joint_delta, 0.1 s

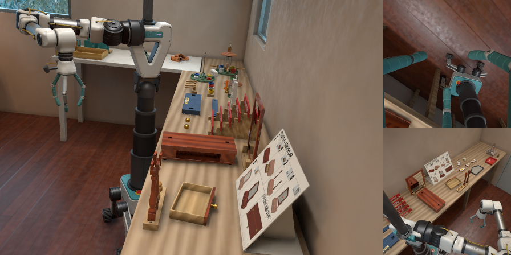R joints 60 102 -61 116 -85 87 30, 318 -465 213, 0 1 -100, -97 25 0, 81, tips 0 -46 200, 41 24 200, -41 23 200. Torso joints 454. Base. Camera 1874 -626 784, -83 41 -39, 41 91 9

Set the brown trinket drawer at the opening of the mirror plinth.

R497499495500497493306480t500512500i490494500m511494500
